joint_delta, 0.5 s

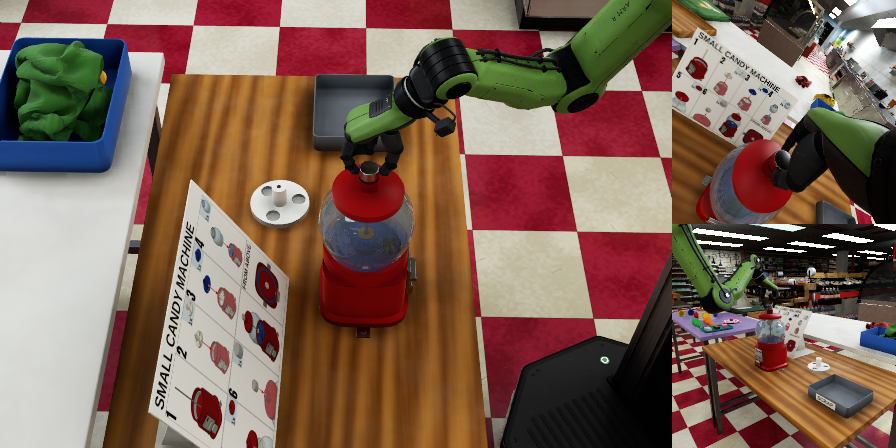R joints 12 17 113 -92 30, 514 -283 324, 0 0 -100, 88 -47 0, 18, tips 15 24 124, 15 69 125, 6 45 69, -10 41 61. Torso joints 897. Base. Camera 993 611 1406, -27 -58 -77, -91 42 1

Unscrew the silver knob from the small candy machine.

R499501500500501482t496519496i504481495m500500501r500500501 B500500500
